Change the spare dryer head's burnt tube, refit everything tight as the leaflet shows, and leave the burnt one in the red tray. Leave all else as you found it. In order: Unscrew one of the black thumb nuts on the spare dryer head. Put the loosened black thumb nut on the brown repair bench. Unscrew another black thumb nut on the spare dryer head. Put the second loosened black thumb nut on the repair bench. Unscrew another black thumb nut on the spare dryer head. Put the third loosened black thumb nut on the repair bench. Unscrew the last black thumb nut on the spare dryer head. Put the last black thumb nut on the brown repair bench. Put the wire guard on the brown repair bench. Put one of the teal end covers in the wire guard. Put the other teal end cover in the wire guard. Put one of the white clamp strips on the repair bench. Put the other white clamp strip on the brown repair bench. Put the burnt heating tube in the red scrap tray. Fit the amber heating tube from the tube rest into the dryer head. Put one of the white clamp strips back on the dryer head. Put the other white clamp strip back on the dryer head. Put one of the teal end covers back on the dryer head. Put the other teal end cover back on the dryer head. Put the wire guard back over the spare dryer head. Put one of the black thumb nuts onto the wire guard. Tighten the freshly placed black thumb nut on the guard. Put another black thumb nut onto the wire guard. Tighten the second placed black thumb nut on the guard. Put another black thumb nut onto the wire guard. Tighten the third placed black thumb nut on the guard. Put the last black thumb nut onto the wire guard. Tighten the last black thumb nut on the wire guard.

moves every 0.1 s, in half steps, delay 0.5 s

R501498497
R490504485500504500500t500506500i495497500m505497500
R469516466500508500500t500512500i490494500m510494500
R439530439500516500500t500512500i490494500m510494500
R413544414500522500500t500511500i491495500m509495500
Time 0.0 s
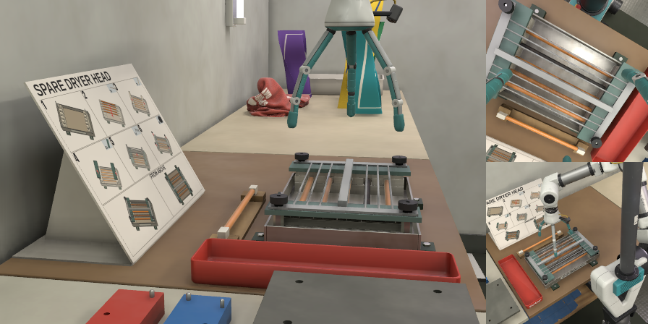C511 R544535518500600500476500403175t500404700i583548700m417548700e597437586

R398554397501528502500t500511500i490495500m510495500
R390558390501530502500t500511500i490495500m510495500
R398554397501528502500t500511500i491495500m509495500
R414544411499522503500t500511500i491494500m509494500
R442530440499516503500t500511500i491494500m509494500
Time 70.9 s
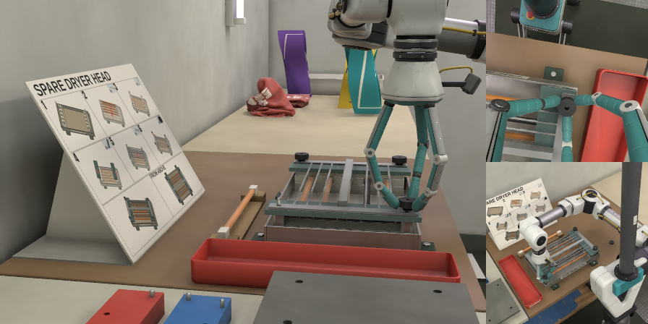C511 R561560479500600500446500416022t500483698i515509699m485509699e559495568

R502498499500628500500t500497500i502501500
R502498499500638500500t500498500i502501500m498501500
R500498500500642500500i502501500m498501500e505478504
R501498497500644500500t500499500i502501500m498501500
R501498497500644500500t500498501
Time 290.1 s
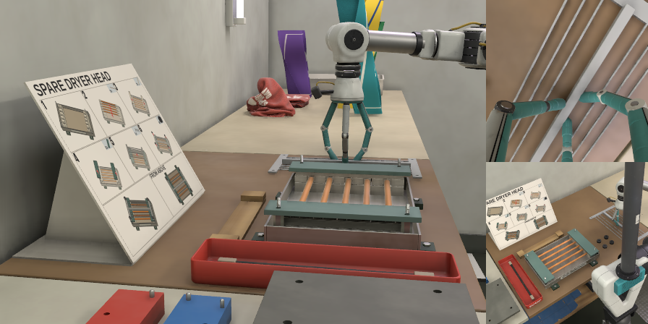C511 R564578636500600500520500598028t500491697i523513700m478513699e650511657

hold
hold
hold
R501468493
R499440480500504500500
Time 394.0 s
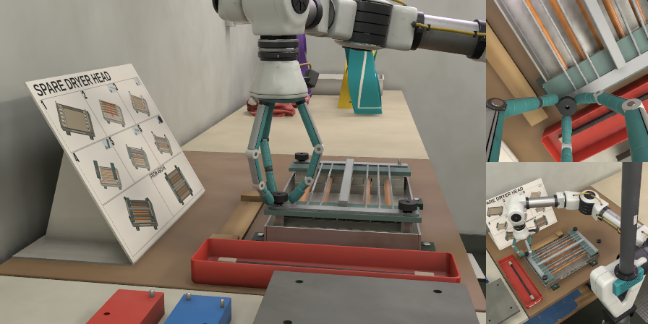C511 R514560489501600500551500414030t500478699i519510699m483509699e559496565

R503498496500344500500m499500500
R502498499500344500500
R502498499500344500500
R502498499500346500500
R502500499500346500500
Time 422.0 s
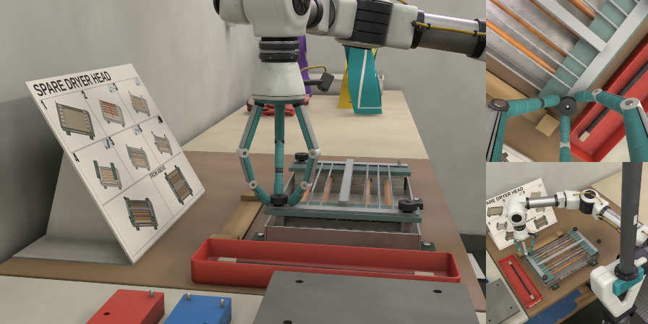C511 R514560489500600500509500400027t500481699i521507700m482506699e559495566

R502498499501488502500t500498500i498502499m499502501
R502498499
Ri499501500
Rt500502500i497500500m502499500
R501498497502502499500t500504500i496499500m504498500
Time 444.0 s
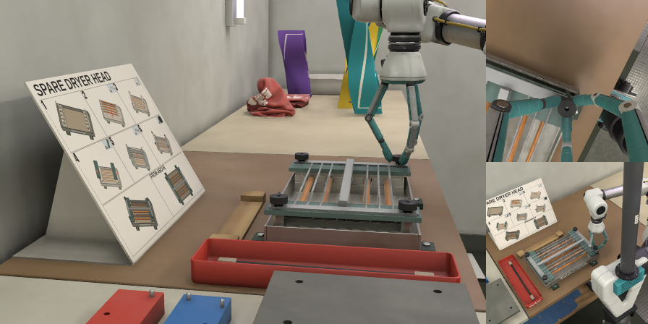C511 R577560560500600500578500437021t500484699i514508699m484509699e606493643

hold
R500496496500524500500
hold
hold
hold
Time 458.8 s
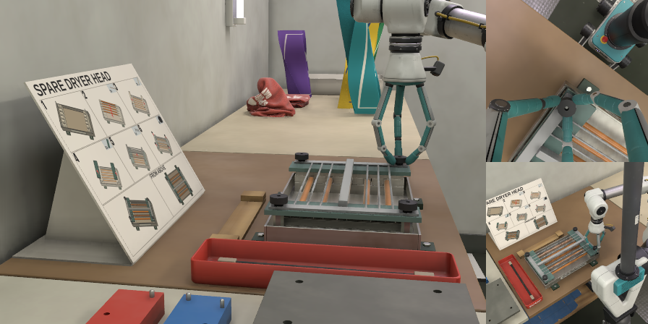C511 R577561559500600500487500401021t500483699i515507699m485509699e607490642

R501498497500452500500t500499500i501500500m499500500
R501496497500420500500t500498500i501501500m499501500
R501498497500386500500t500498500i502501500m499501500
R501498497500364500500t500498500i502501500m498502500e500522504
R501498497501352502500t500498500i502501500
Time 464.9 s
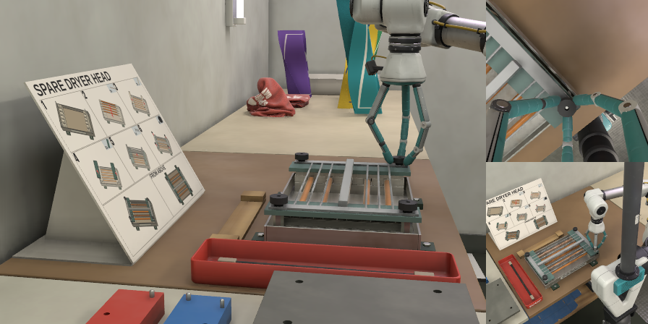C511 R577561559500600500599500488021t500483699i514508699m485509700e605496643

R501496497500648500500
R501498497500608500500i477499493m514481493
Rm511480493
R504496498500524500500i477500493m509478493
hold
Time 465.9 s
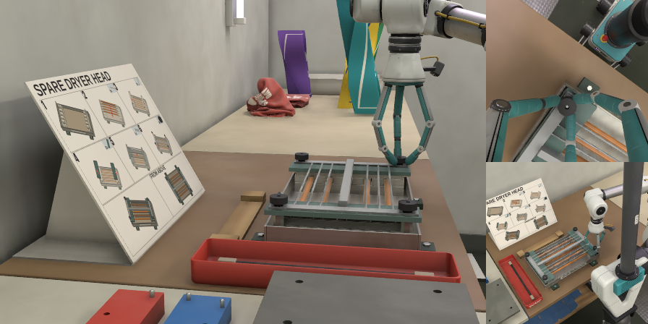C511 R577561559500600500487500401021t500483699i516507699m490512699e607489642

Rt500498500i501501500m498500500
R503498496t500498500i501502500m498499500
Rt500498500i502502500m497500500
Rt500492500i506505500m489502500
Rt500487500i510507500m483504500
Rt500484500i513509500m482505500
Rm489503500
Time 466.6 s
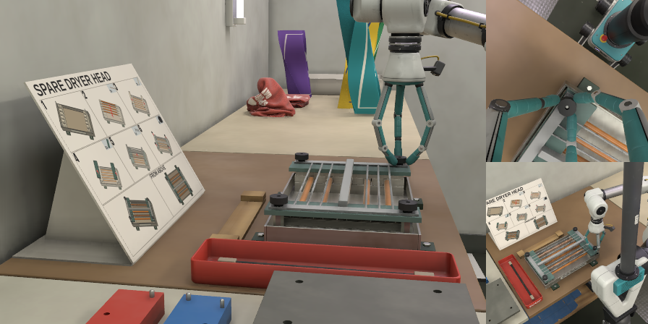C511 R577560559500600500486500401027t500480700i518508700m488515700e607489642

hold
hold
hold
hold
R501486497
R501464497
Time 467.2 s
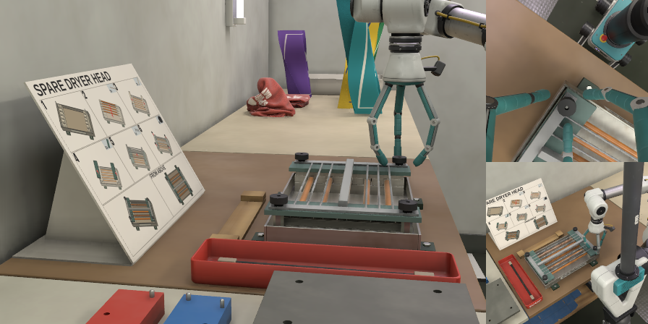C511 R577560559500600500486500401062t500463700i532518700m468519700e607489642

R501432497
R501398497e519454497
R501384497
R503388496
R503414496
R503448496
hold
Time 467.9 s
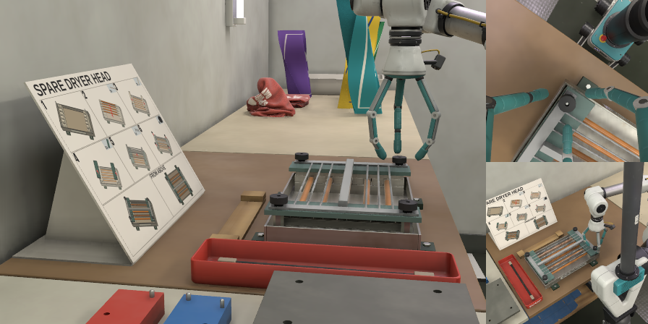C511 R577554559500600500486500401063t500462700i533519700m468519700e608485642

hold
hold
hold
hold
hold
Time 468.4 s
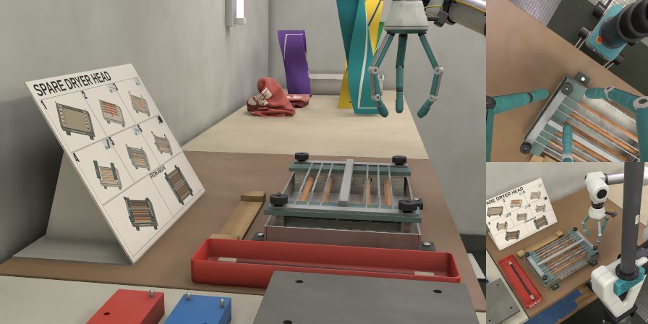C511 R577536559500600500486500401063t500462700i533519700m468519700e609478640

hold
hold
hold
hold
hold
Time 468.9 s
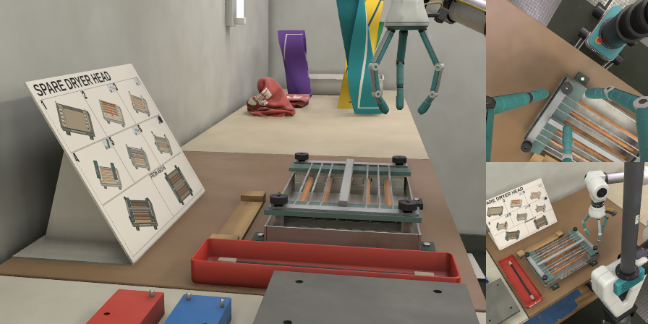C511 R577535559500600500486500401063t500462700i533519700m468519700e609478640

hold
hold
hold
hold
hold
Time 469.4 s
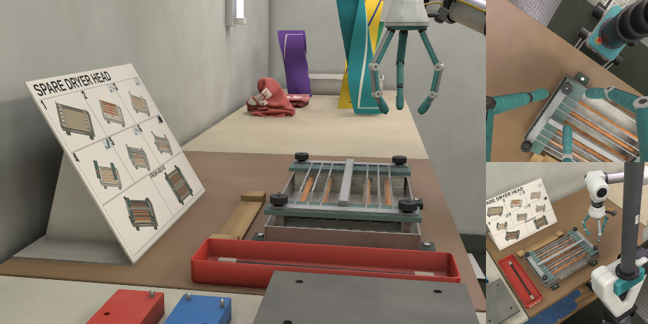C511 R577535559500600500486500401063t500462700i533519700m468519700e609478640

done
